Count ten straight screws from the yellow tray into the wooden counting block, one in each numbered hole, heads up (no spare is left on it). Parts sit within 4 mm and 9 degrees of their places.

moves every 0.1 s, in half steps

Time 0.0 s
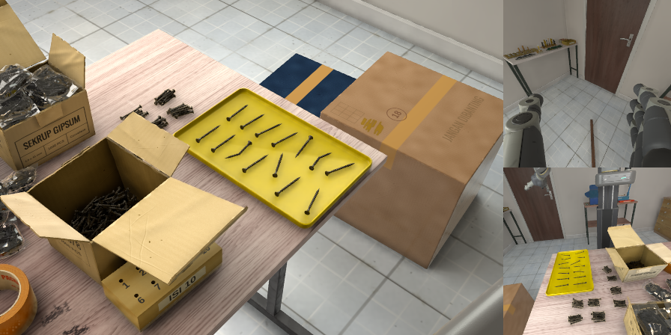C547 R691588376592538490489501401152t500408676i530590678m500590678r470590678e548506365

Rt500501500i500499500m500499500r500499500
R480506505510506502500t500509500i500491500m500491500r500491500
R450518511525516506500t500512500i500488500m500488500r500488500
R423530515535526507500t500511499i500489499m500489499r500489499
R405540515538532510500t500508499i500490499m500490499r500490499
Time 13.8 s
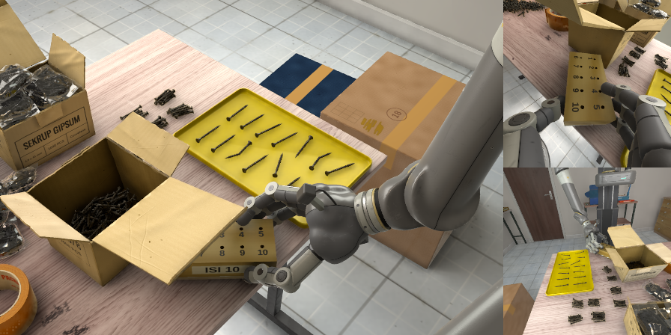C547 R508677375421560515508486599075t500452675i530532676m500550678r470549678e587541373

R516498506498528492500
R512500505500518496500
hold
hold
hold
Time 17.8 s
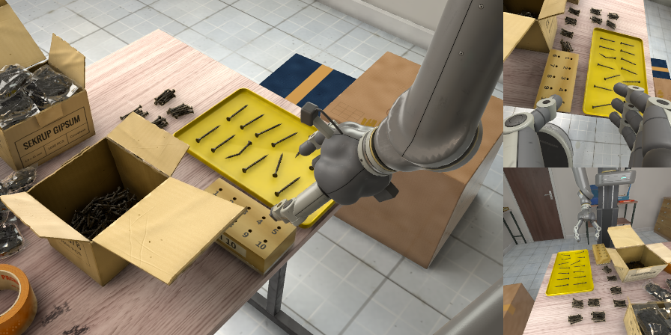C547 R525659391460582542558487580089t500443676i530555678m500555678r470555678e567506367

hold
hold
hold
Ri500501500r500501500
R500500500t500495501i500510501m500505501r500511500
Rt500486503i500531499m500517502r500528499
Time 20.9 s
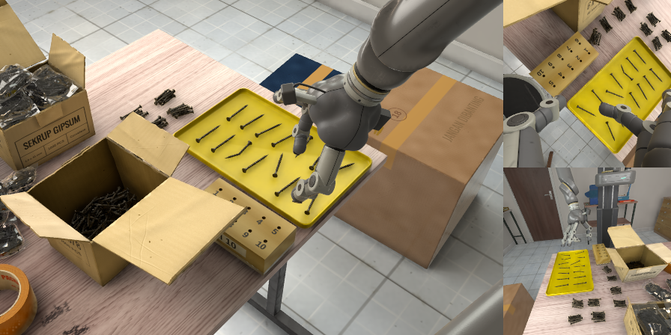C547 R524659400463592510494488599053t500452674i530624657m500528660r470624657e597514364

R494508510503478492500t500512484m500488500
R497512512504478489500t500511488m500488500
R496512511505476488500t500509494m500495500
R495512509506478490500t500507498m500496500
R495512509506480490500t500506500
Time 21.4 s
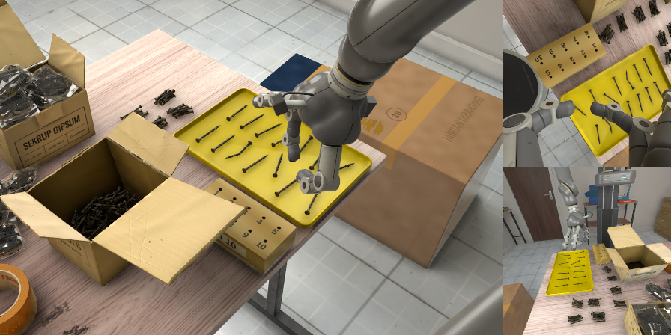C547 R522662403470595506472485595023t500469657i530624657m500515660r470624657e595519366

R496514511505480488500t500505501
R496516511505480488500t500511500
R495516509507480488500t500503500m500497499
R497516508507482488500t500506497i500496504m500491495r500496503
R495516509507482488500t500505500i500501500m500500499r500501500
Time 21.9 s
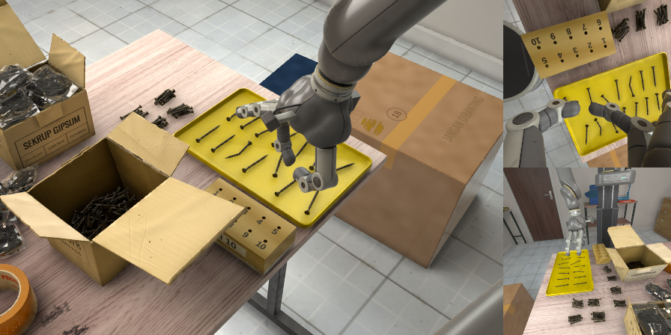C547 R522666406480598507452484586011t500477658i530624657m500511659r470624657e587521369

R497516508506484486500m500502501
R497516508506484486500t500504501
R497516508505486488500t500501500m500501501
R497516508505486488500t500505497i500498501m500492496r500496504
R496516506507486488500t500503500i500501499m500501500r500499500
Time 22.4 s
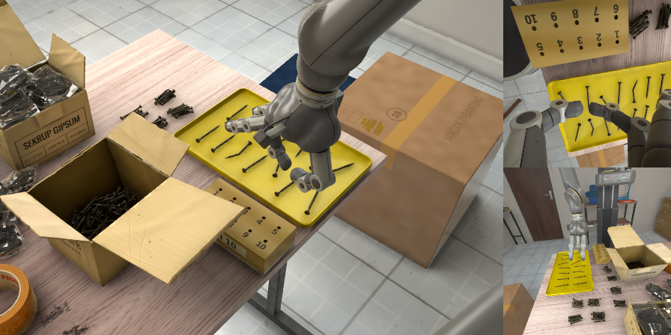C547 R521671408490599510438486577006t500482657i530623659m500511659r470625657e577522372

R495518504507488488500i500503497m500502501
R495516504505490488500i500505496r500502498
R498514505504492489500i500505496
Ri500503497
R500502500501498497500i500501499
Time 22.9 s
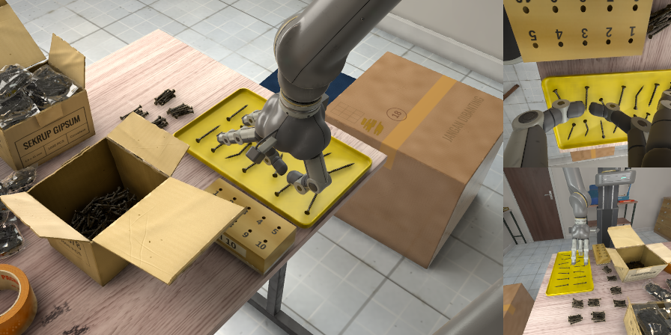C547 R520675409499599513431490571006t500484658i530624657m500513660r470625656e568524373

Ri500501499
hold
R498504501
R492524497
R488544493500498500500
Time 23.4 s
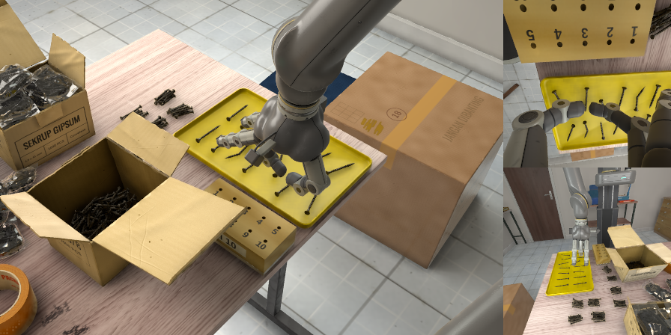C547 R520677409499599513430490571006t500484658i530623658m500513660r470625657e567525374

R491540495
R496526497
R500514500
R500508500
hold
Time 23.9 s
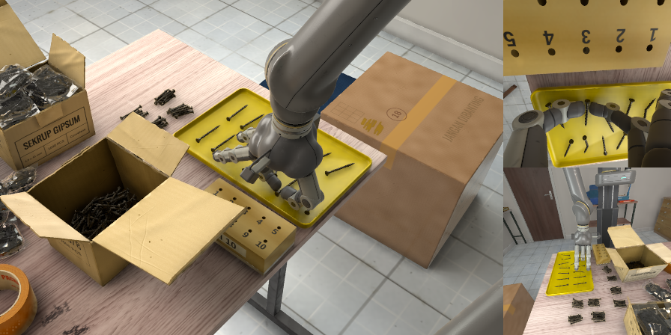C547 R519684409499599513430490570005t500484657i530623658m500513660r470625657e564531375

hold
Rt500503500i500501499m500496500
Rt500504500m500495500
Rt500504501
Rt500504501i500502498m500496500
Rt500499501m500499500
Rt500500499i500501499m500496498r500498502
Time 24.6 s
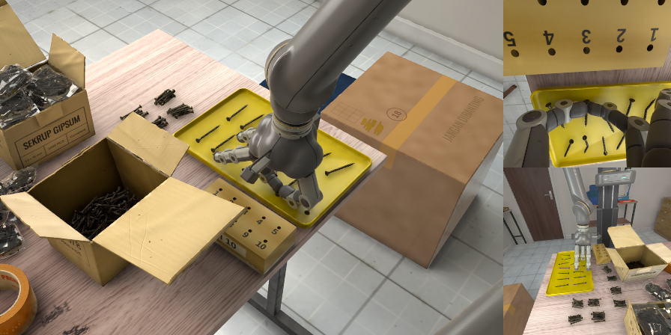C547 R519684409499599513430490570000t500488658i530622659m500509661r470625657e564531375

Rt500500498i500497502m500495496r500493506
R500496500t500501499i500495504m500495497
R500488500t500502499i500495504r500492506
R500480500t500503499i500497502r500492506
R500476500i500497502m500496498r500492506
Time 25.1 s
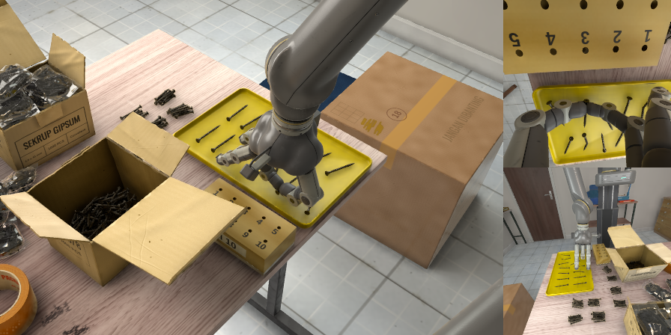C547 R518682409499599513429490570000t500487657i530613667m500508659r470616664e565529375

R500468500i500497502r500492505
R500464500i500499501r500492505
R500476500r500492505
R500492500i500501499r500492505
Rt500503498r500492505
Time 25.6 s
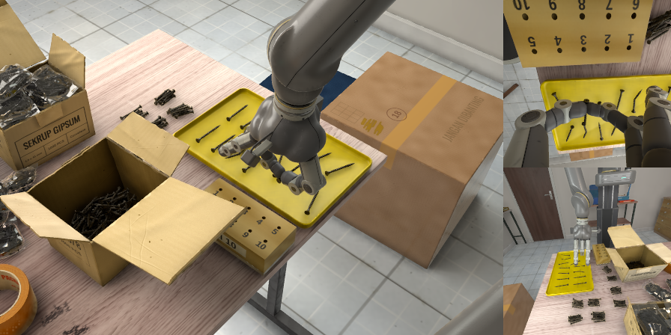C547 R519675409499599514430490570000t500488657i530608670m500508659r470605671e566524374

R500500500r500493504
R499496498501502502500i500497502
R494478496501508511500i500495503
R488460493502512521500
R485458492502516528500i500498501r500499500
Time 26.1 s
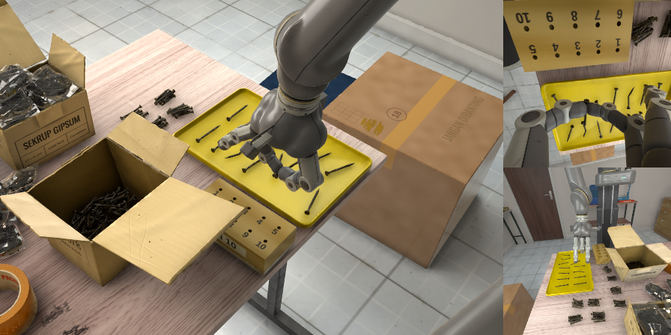C547 R517672408494599514433485573000t500488657i530605672m500508659r470598676e569519372

R481466489502518530500i500499501
R479472488500516531500
R478474486498514532500i500499500m500496498r500498501
R477478485496514533500i500504498
R478480486493512535500
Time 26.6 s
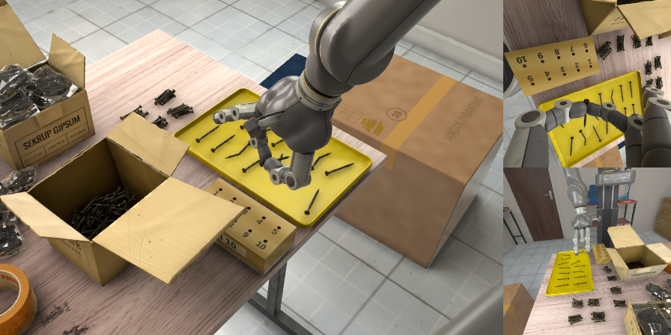C547 R510662405466592518454467583000t500488657i530603673m500508659r470595676e582516369

R480482490491510536500i500499500r500499500
R477484489490508534500i500497501
R478486486490506534500
R480486490487504533500i500496502
R480488492485502532500i500494503m500496499
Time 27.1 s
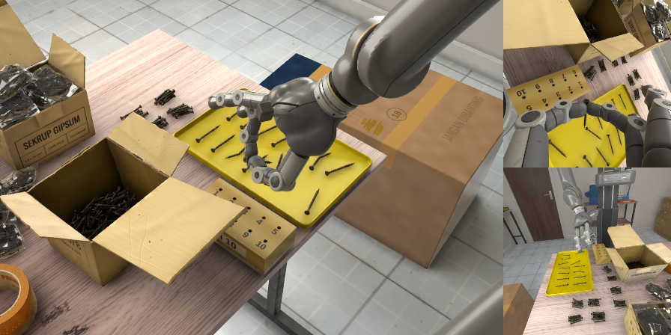C547 R504657401439578512472464589000t500488657i530602673m500508659r470594676e588518368

R479488493485500532500
R480492490483500533500
R483492493480498532500t500504498i500497501
R480494492479496530500
R479494493478496528500
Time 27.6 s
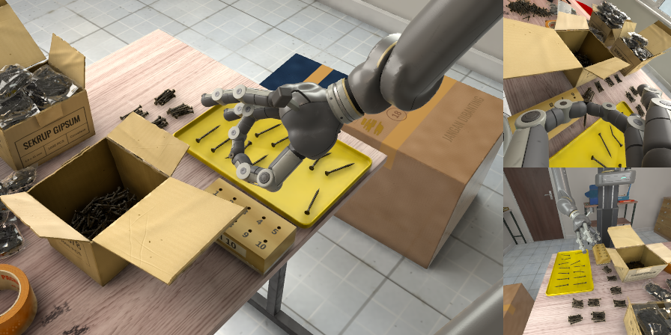C547 R498654399419558500480473594000t500488658i530595676m500508660r470594676e587525371

R480496492478494528500
R481498494477494527500
R481502494477494527500
R480504492477492527500
R479508493475492526500
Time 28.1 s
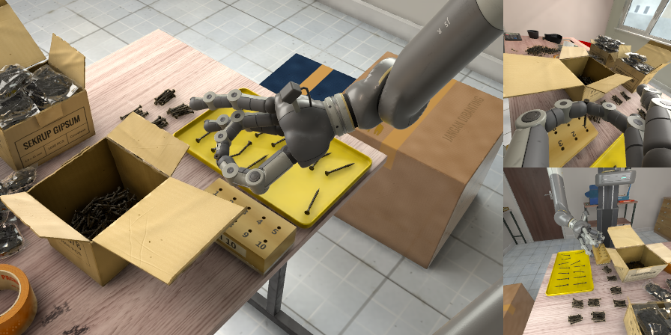C547 R492654396407534484479488597000t500488658i530595676m500508660r470594676e586542374

R477512494476492523500
R479520493482492518500
R481522494488496512500
R489514496
R497506499498500501500
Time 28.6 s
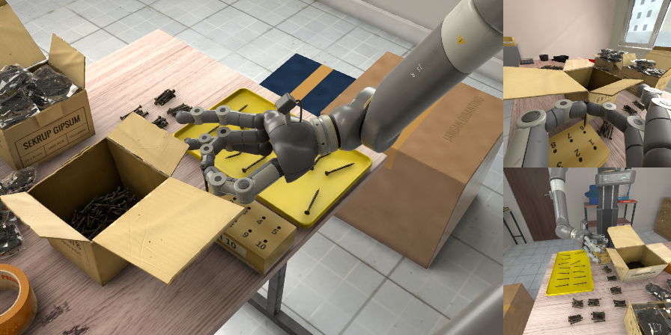C547 R487658395405517475474500597000t500488658i530595676m500508660r470594676e582559375

R500500500
hold
R500502500
R500512500503500501500
R498524496
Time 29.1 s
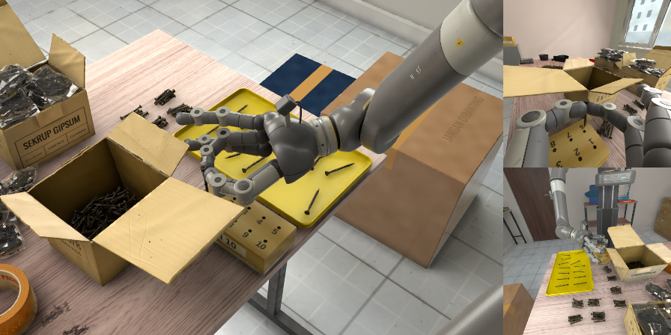C547 R487659395405518475474499597000t500488658i530595676m500508660r470594676e581560375

R498526496
R500520500
R504518500501500497500
R508522503502500495500
R505526502503500492500
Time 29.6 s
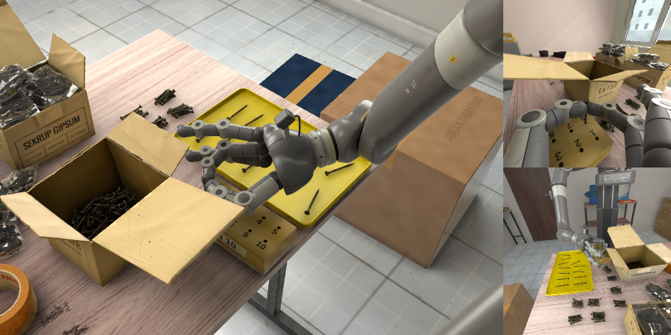C547 R487665395405519475474499597000t500488658i530595676m500508660r470594676e580565374

R501528502503502492500
R498522501502502495500
R500514500502500495500
R500506500
hold
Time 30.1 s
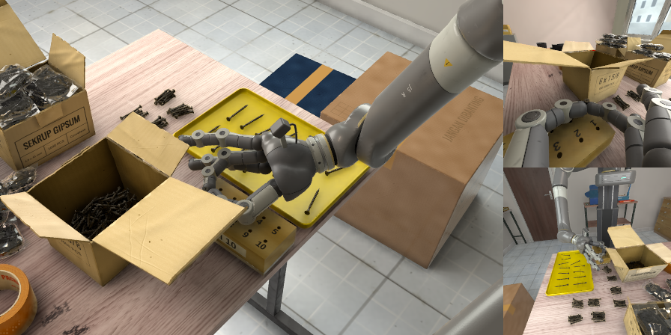C547 R488670395406524476474499597000t500488658i530595676m500508661r470594676e579566374

hold
hold
Rt500502499m500497499
Rt500500501m500499500
Rt500497500i500505497m500504500r500506497
Ri500516491m500506499r500516491
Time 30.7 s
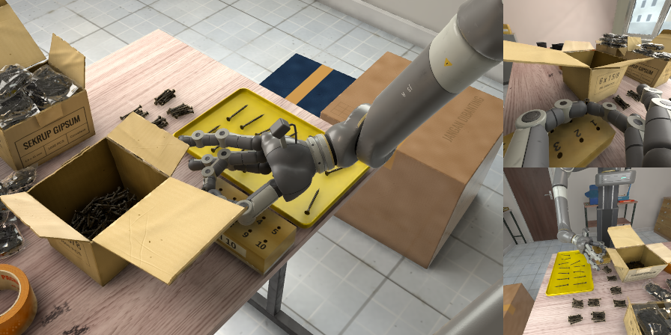C547 R488670395406525476474499597000t500487658i530595676m500509661r470595676e579566374

Ri500520488m500505499r500517491
Rt500498500i500520488r500516490
Ri500516489r500514491
Ri500510492r500513490
Ri500505495
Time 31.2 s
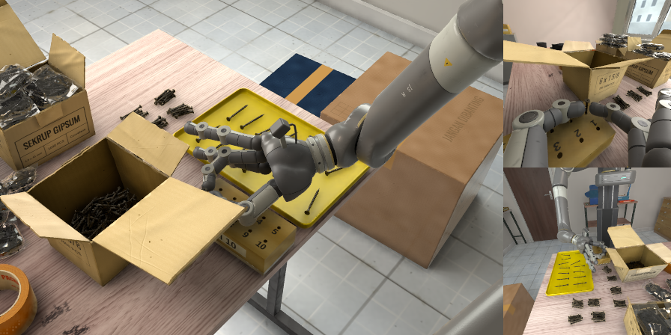C547 R488670395406525476474499597006t500485658i530622659m500514660r470620661e579566374

Ri500502498r500504496
R503498501i500505496r500505496
R505496502i500505496r500503497
R516490506503500496500i500504496r500504496
R528480511510500488500i500501499
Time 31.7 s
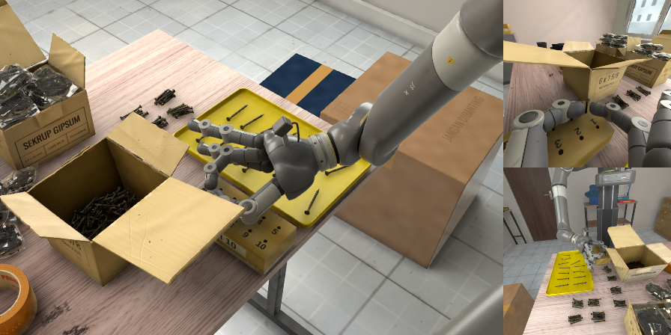C547 R489669395406526476475498597006t500484658i530624658m500514660r470623658e580564374

R536476518517498480500i500501499
R536480523521498474500i500503497
R532488524522498472500
R529492524522496472500e474420502
R529494524521494470500e469426500
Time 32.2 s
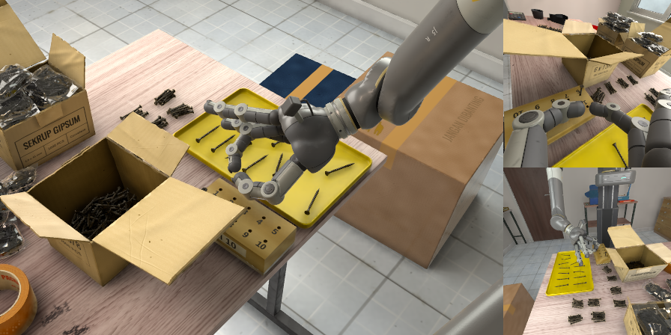C547 R499666401416551482471486595006t500484658i530622659m500514660r470625657e579542375

R525496523521494470500e470434497
R525498523521494470500e466438494
R525500523521492470500e461442493
R525502523521492470500e456448492
R524504522520492468500
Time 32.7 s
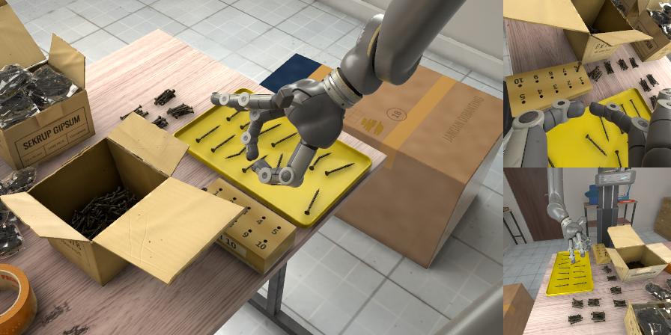C547 R507666408435575489460478589006t500484658i530622659m500514660r470625657e570526374

R522504523518492469500
R520506523518492469500
R519508522518490469500
R519508522515490468500
R519510522515490466500
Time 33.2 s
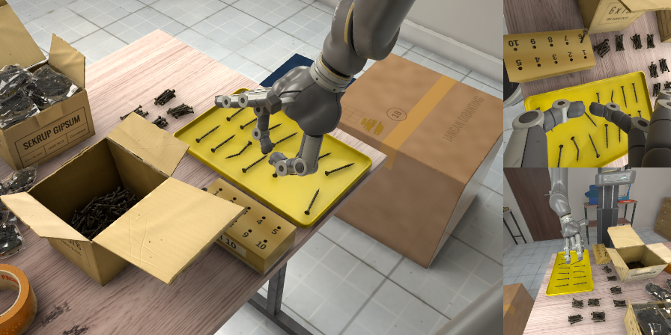C547 R514668415460592499446478581006t500484658i530622659m500514660r470625657e554517371

R515512522515490466500
R513516522515488466500
R509520522513488467500
R499524521510490471500
R488530517508492476500
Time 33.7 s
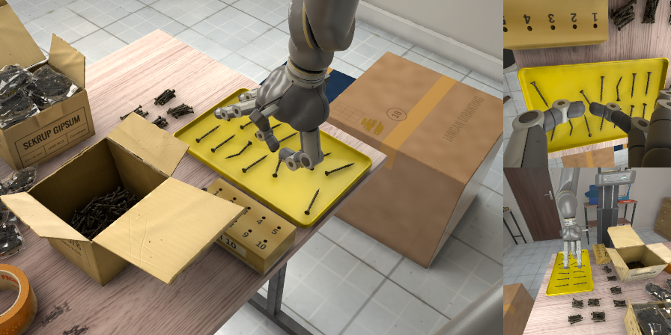C547 R517673421488599507433486573006t500484658i530622659m500514660r470625657e529519366

R485526510506496484500
R490514503503498492500
hold
hold
hold
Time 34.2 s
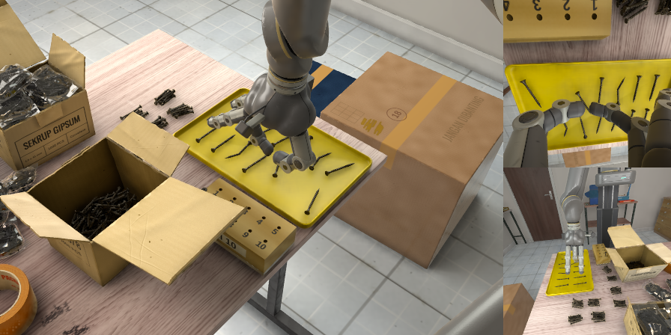C547 R515677422495599510430490571006t500484658i530622659m500514660r470625657e520524363

R500500500
R491506500
R473514500
R461522497
R456522497
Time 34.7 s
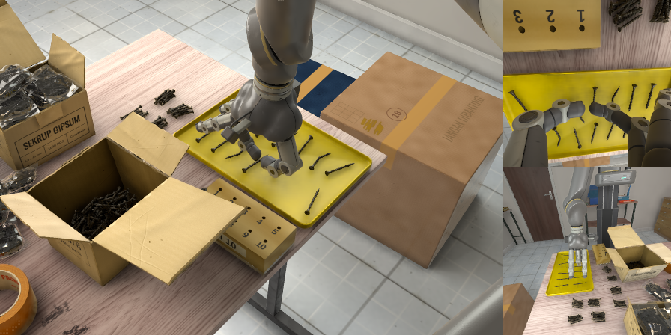C547 R509680422495599509430490571006t500484658i530622659m500514660r470625657e517527363

R466522499
R479520502
R491516500
R496510500
R500506500
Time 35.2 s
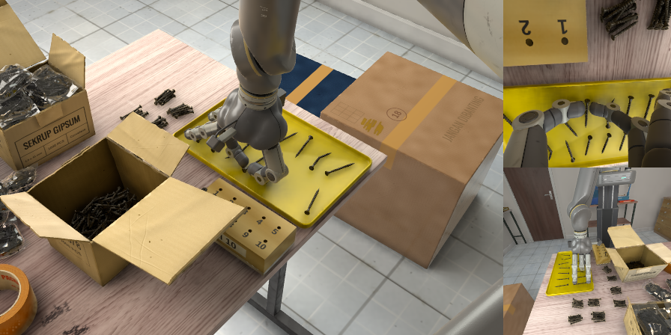C547 R505684422495599510430490571006t500485657i530622659m500514660r470625657e513533362

R500504500
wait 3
Rt500504501i500503498m500495500
hold
Rm500495500
Rt500503501m500496500
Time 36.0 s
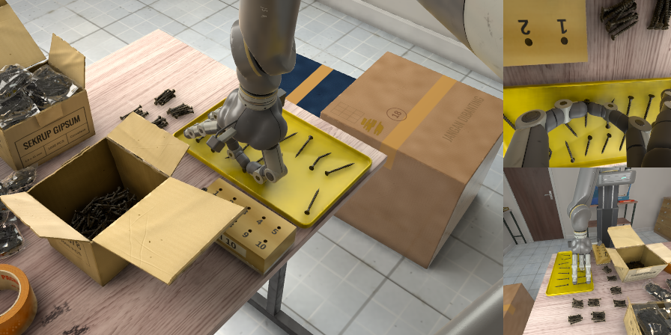C547 R505684422495599510430490571000t500488657i530624658m500510660r470625657e513533362

Rt500499500m500499499
Rt500500499i500497503m500496497r500497503
R500502500t500501499i500493506m500495497r500493506
R501494497r500493506
R508486498i500492506r500492506
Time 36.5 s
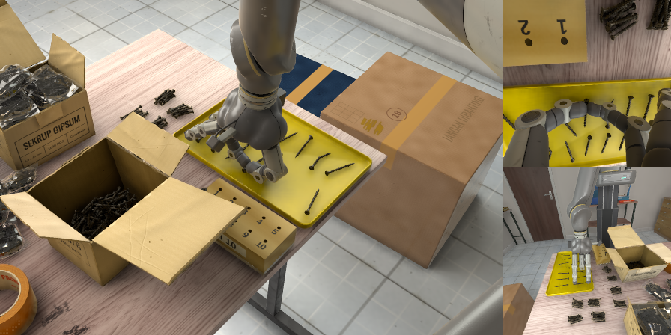C547 R505684422495599510430490571000t500488657i530619662m500508659r470620661e513532362

R520478499t500503498i500492506m500496498r500492506
R532470498i500492506r500492506
R545464496i500492505r500492505
R537468498i500492505r500492505
R519484497i500492505r500492505
